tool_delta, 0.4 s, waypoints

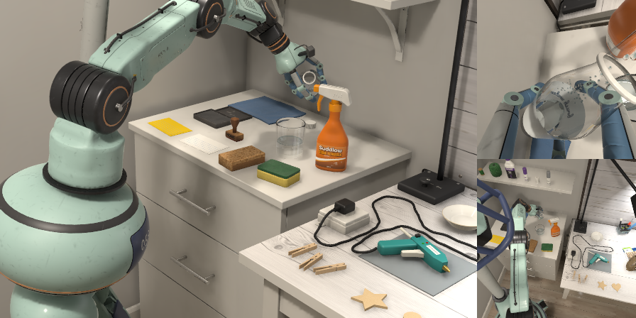R 222 711 2068, 62 78 5, -75 61 -25, 66, tips 0 -29 152, 35 22 150, -43 33 150. Camera 870, 1 41 91, 100 -2 0

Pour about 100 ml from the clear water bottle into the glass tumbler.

R514486508513515474485t500523492i495490500m504487500
